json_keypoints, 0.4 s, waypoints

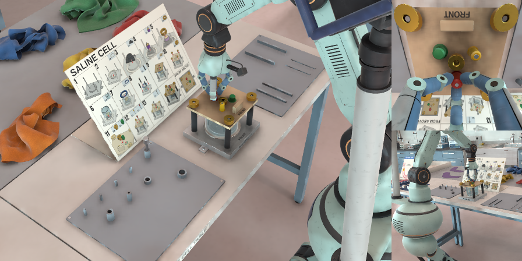R 454 -68 136, -1 0 -100, 49 87 -1, 12, tips 0 -14 146, 13 7 146, -12 6 146. Base. Camera -181 870 1100, 43 -57 -70, -80 -60 -1
{"arm": {"points": [455.4, -67.4, 255.6, 446.4, -81.7, 135.7, 462.4, -53.4, 135.5], "thumb": [0.0, -14.5, 145.6], "index": [12.6, 7.4, 145.8], "middle": [-12.1, 6.2, 146.2]}, "base": [0.0, 0.0, 0.000]}

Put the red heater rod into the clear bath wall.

{"arm": {"points": [455.4, -67.4, 266.0, 444.2, -85.7, 146.1, 464.6, -49.4, 145.9], "thumb": [0.0, -20.3, 146.0], "index": [17.5, 9.9, 146.1], "middle": [-17.1, 9.0, 146.5]}, "base": [0.0, 0.1, 0.000]}
